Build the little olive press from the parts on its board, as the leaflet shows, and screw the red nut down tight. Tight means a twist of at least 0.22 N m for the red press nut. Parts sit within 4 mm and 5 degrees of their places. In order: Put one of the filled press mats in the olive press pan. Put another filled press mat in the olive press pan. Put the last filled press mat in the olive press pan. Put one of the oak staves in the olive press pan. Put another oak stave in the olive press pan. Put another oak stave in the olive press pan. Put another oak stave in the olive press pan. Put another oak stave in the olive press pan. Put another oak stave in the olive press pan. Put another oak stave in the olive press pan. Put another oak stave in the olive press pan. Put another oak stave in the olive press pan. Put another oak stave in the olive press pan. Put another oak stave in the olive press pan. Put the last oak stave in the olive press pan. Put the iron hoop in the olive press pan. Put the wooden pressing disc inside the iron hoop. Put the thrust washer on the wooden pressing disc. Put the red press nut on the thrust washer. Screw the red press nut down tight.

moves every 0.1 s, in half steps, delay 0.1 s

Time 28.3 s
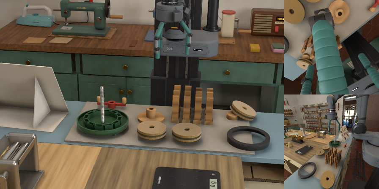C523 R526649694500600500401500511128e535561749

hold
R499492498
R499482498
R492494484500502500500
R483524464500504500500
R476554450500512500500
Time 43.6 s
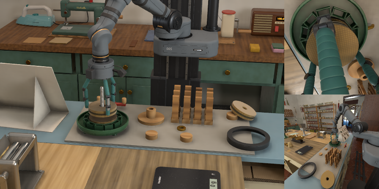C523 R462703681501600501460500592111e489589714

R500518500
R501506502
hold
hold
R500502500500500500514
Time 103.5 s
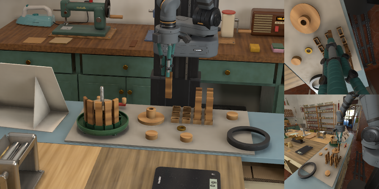C523 R525676714501600500482500598015e553567750

R423484479500538500500e460514480
R423484479500540500500
R423484478501538502500
R425484478501538502500
R425484478498538501500
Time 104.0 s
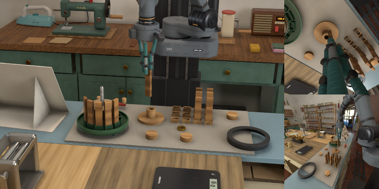C523 R504671708501600500519500598015e540570743

R425486478498538501500
R425486478498538501500
R423486479498538501500
R425486478498538501500
R425488478498538501500
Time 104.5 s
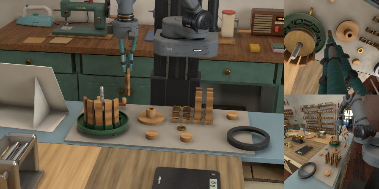C523 R483667702501600500553500585015e526574736

R425490478500536500500
R424490477500536500500
R423492475498538501500
R422494476499538503500
R417502472499534503500
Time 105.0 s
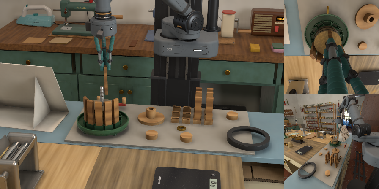C523 R462664695501600500580499560015e508581729

R414514466498530501500
R435538462498522501500e439554471
R462560466496512502500e466556475
R494568472
R512564480
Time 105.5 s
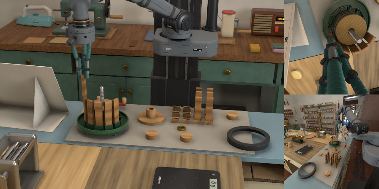C523 R443671687501600501592499539015e490594721

R512548489
R505530497
R500514500
R500504500
hold
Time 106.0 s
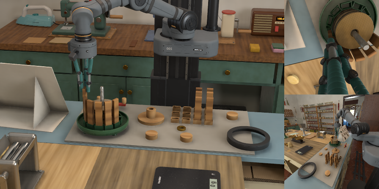C523 R445682684500600499592500539015e491600719

hold
R501502502
R502504504502500499500
R504506503
R503508501
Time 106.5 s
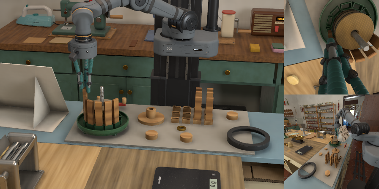C523 R445683684500600500592500539015e491600719

R500512500
R500512500
R500512500
R500512500
R500510500
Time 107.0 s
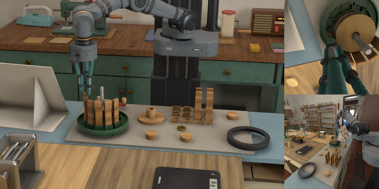C523 R445686684500600500592500539015e491601719

R500510500
R500512500
R500512500
R502508499
hold
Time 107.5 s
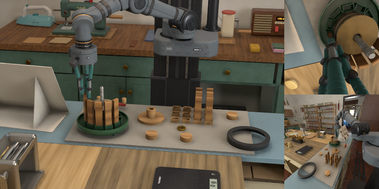C523 R445689684500600500592500539015e491603718

hold
R500502500
R500502500502500499514
R500500500502500499512
hold
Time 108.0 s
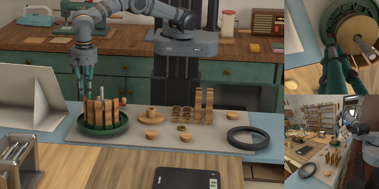C523 R446689684500600501592499539016e491603718

R500498500
R500494500
R500482500
R501468502
R512452514
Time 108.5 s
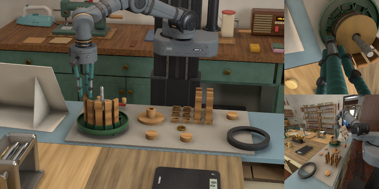C523 R446686684500600501592499539027e491602718

R530444527500496500500
R557448535500488500500
R580460535500478500505
R586478525502470499500
R580492514502464499500
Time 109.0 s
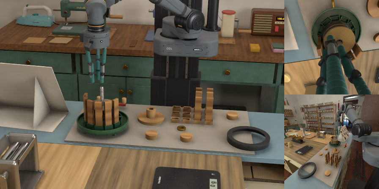C523 R459674692499600500587501550028e503590725

R574498506502462499500
R572500503504464498500
R572502500504464498500
R572502500502462499500
R572502498499462498500
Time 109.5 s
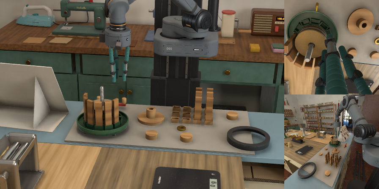C523 R479674693499600500564500577032e520582729

R572502498499464498500
R570504499502464499500
R570504499502464499500
R572504498502462499500
R572504498500462500500e547496511
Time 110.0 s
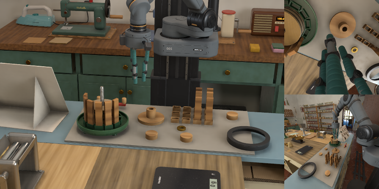C523 R499675693500600500534500594032e533577732

R573504497500464500500
R572506498502464499500
R571506497502464499500
R571506497499464498500
R572504498499462498500
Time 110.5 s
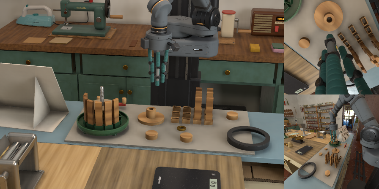C523 R519676693500600500499500600032e546575735

R572506500500462500500
R580508496500464500500
R588512494500466500500
R596518497502474499500
R597524499502484499500
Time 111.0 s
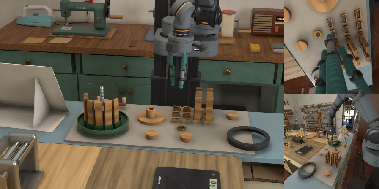C523 R538678692499600500468500595032e557574738

R579532499499492498500
R556538500
R530534500
R509524500
R500512500
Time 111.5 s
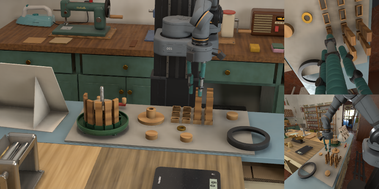C523 R557687692500600500460500592032e566577736

R499502498500500500500
hold
R500500500
R500502500
R498514501
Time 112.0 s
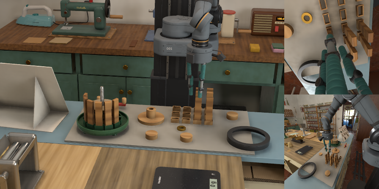C523 R556688692500600500460500592032e566577735

R496526500500500500477
R497530499e498522492
R500528500e500520496
R501516502e500508496
hold
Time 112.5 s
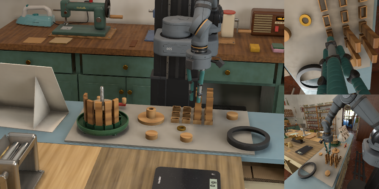C523 R556695692500600501460499592017e565581733

hold
hold
hold
R500498500
R500484500
R497466499499502498500
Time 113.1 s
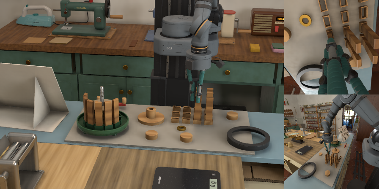C523 R556695692500600500460500592015e565581733

R480448497500504500500
R460440494500508500500
R445452491500520500500
R438468490500530500500
R441480491502536499500
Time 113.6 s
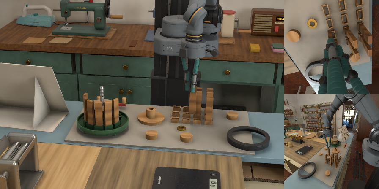C523 R549682691500600499468501595015e562575737

R448488491502538499500
R451492492500538500500
R449492493499538503500
R450492495501536502500
R452492494500536500500
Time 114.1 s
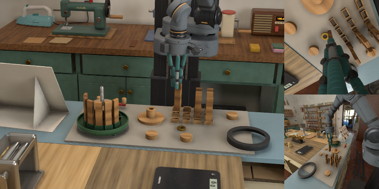C523 R534678688500600500503500600015e554575734

R451492492500536500500
R451494492500538500500
R451494492498538501500
R451496492498536501500
R449496493500536500500e473518492
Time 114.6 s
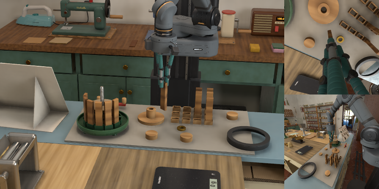C523 R520676686500600500538500593015e546577731

R451494492500536500500e473516492
R452496494501536502500
R451496492501538502500
R451496492498538501500
R449498493498536501500
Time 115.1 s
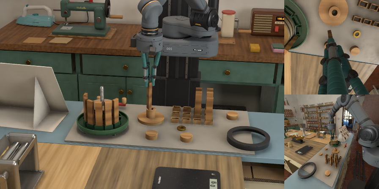C523 R507675684500600501567500574015e538580728

R449498493500536500500
R446500492500536500500
R434506490498534501500
R424510488498530501500
R427520491500518500500
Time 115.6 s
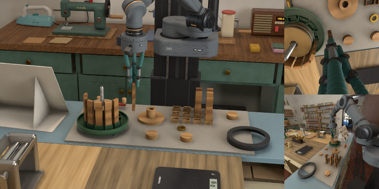C523 R491675682500600500588500547015e528584724

R442530492498506501500
R468530494
R492522498498500501500
R502512499
hold
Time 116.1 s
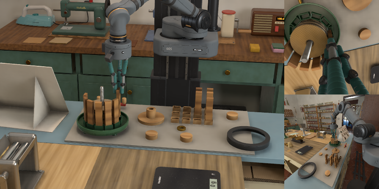C523 R479682680500600500592500539015e517590720

hold
hold
hold
R500500504
R501502506501500497500
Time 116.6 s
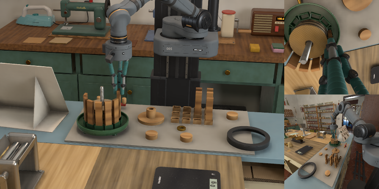C523 R479682680500600500592500539015e517591720

R500506504
R498510501
R500512500
R500512500
R502510499
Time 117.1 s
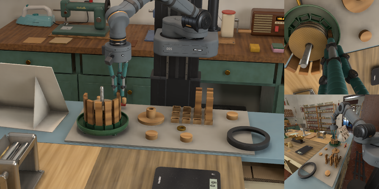C523 R479685681501600500592499539015e517591720

R500510500
R500512500
R500512500
R500512500
R500510500
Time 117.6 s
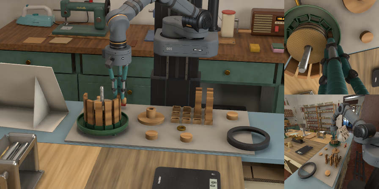C523 R479687681501600500592499539015e516593719

R500510500
hold
hold
hold
R500500500500500500514
R500498500500498500512
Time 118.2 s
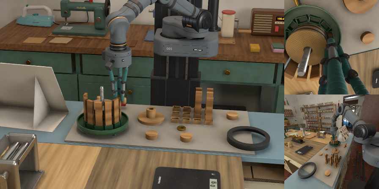C523 R479689681501600500592499539015e516594719

hold
R501496502500500500500
R500482500
R503468501
R517456507500498500500
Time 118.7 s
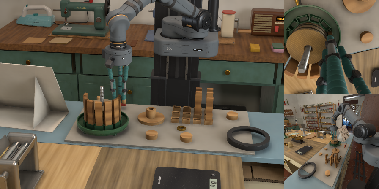C523 R479686681501600500592499539027e516593719

R538454512500494500500
R559462517500484500500
R570476522502472499505
R565486520502466499500
R556494516500462500500
